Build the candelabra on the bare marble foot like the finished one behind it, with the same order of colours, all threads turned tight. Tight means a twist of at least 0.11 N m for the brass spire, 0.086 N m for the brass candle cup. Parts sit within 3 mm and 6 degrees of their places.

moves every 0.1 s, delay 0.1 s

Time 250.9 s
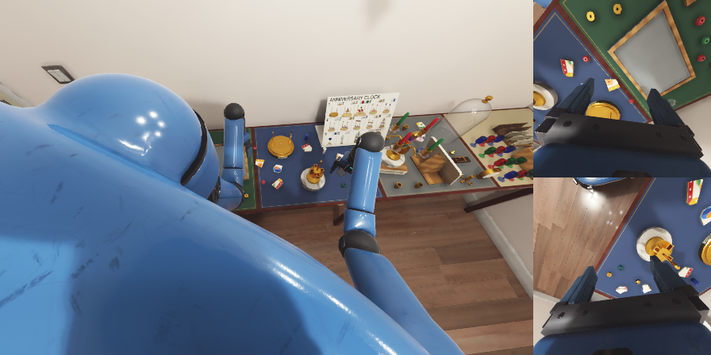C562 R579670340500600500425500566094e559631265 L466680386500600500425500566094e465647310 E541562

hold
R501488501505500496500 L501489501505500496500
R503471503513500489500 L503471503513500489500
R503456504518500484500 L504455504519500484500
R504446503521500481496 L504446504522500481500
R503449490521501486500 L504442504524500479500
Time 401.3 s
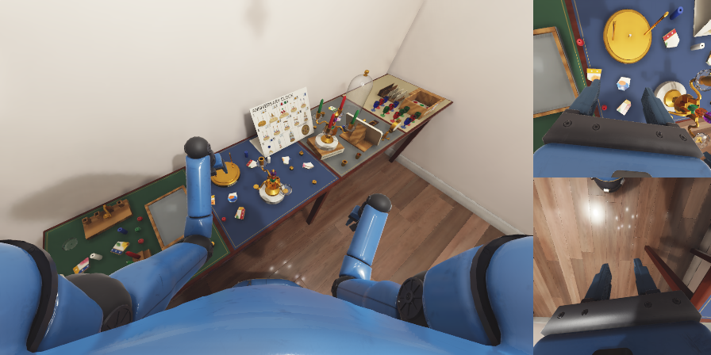C555 R597703323500600500425500566041e556654255 L442658370499596529596492526074e442645285 E499554

B496519500
B495530500
B493539500
B492546500
B491549500
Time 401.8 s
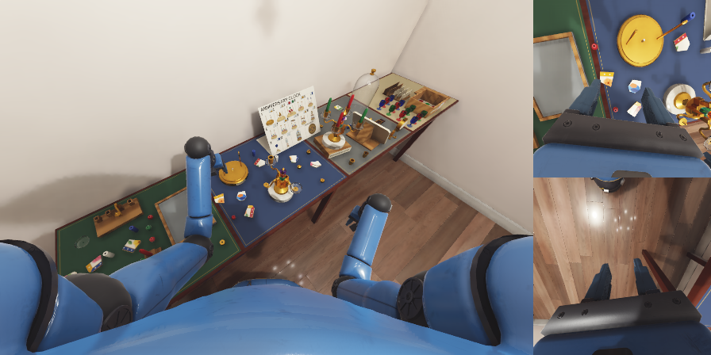C555 R597703323500600500425500566041e556654255 L442658370499596529596493526074e442645285 E499554

B491549500
B491547500
B492543500
B493537499
B494530500
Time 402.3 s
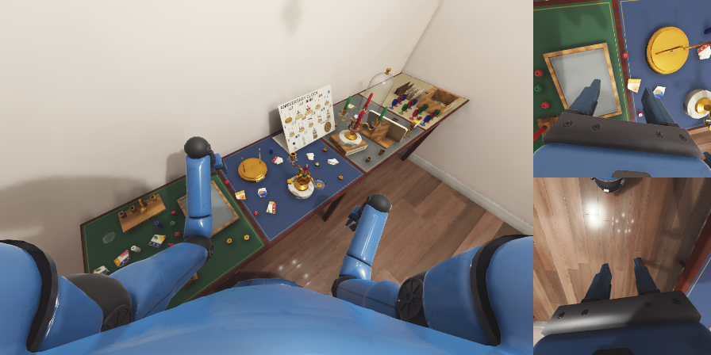C554 R598703323500600500425500566041e557654255 L442658370500596529596492526074e443645285 E499554

B496520500
B498509500
hold
hold
hold
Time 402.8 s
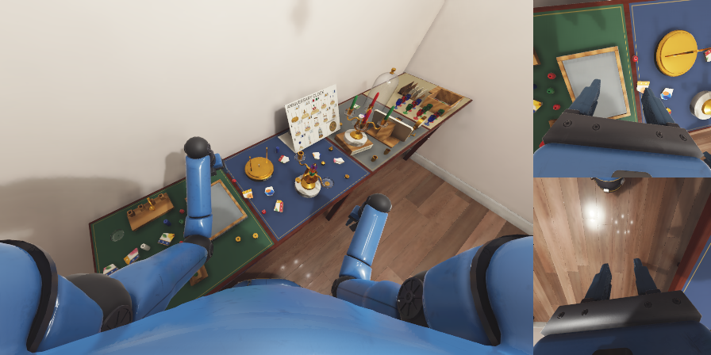C555 R597703323500600500425500566041e556654255 L442658370500596529596492526074e442645285 E499554

hold
hold
hold
hold
hold
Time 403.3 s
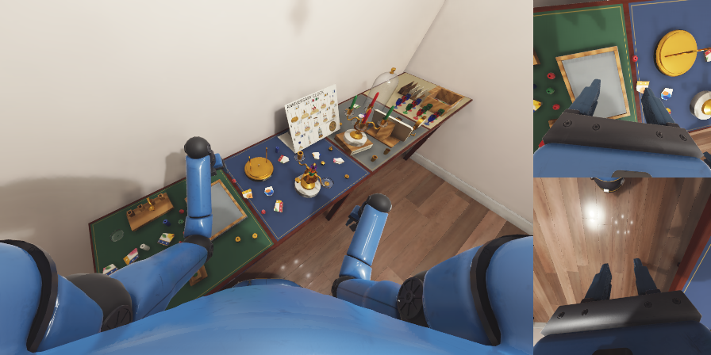C555 R598703323500600500425500566041e557654255 L442658370500596529596492526074e443645285 E499554

hold
L484504495498497500500
L465509489497494499500
L453513485496491499500
L447514482495489499500
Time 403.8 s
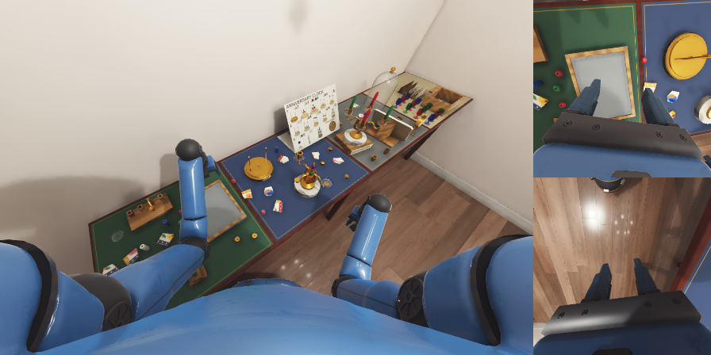C555 R597703323500600500425500566041e556654255 L429662366498597525593493535074e438646283 E499554

L446514481495489499500
L446514481496489499500
L447513480496489498500
L447512479495488498500
L446512478495488498500
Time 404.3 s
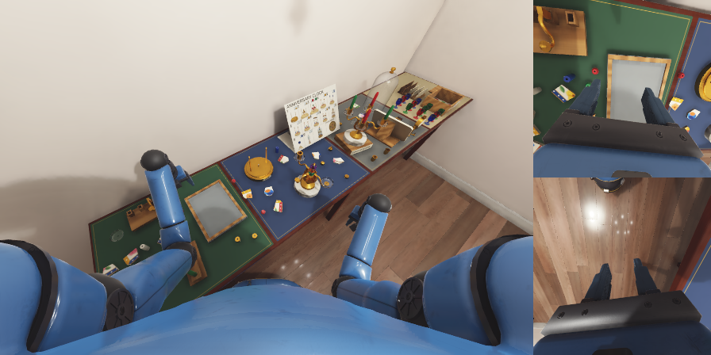C555 R597703323500600500425500566041e556654255 L398670355497599516583493555074e427646279 E499554

L446512478496488498500
L447511478496487497500
L448510477497486497500
L448511476497485497500
L449511476498483498500
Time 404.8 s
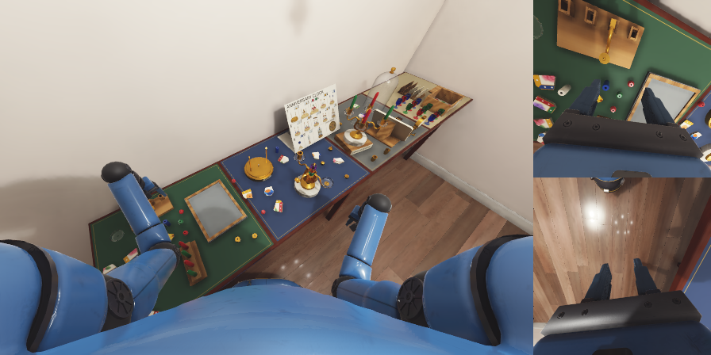C555 R597703323500600500425500566041e556654255 L368676342501600508566493575074e415644278 E499554

L449512475498482498500
L450514474498483498500
L451518474498484499500
L453522473497486500500
L455525473496489501500
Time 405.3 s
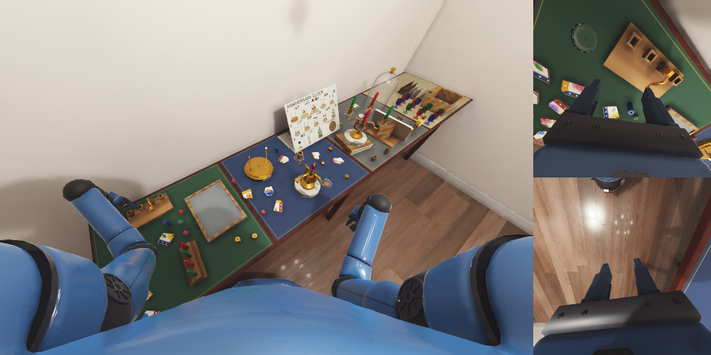C555 R597703323500600500425500566041e556654255 L341686328503600505538495592074e401639276 E499554

L457526473496491502500
L464523476497493502500
L472518481498495502500
L485509490
L496502498
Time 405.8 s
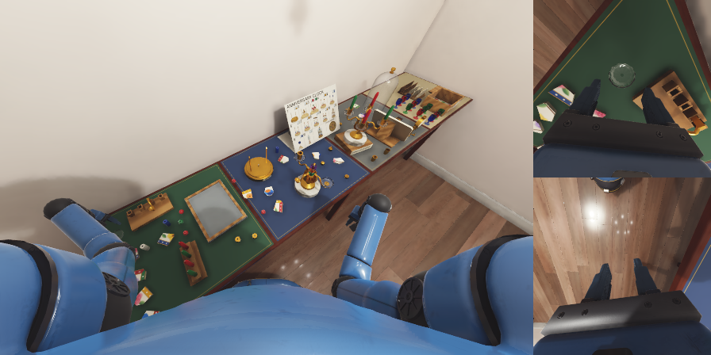C555 R597703323500600500425500566041e556654255 L323697317501600500527500596074e391632275 E499554

hold
hold
hold
hold
L499500501
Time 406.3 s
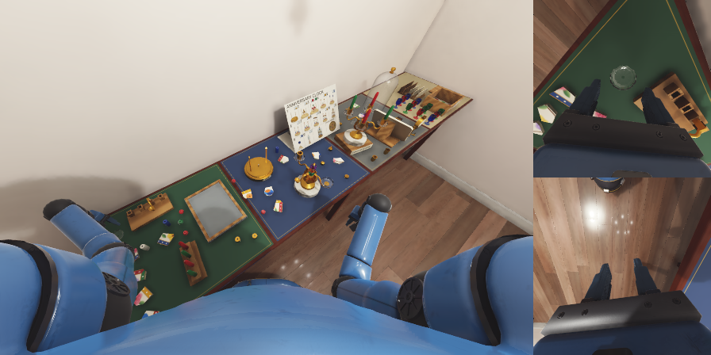C555 R597703323500600500425500566041e556654255 L323697317500600500528500596074e391633275 E499554

hold
hold
hold
L499506501
L498513501
L498517501
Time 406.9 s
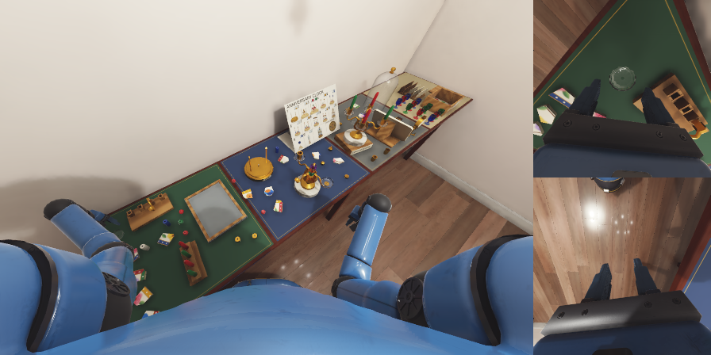C555 R597703323500600500425500566041e556654255 L323699317500600500528500596074e390631276 E499554

L499519500
L500518500
L500515500
L500510500
L500506500
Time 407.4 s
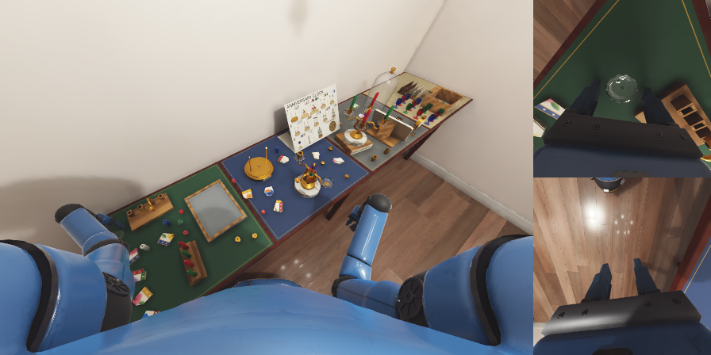C555 R597703323500600500425500566041e556654255 L322709317500600500528500596074e388629277 E499554

L500503500
hold
hold
L500500500500500501476
hold
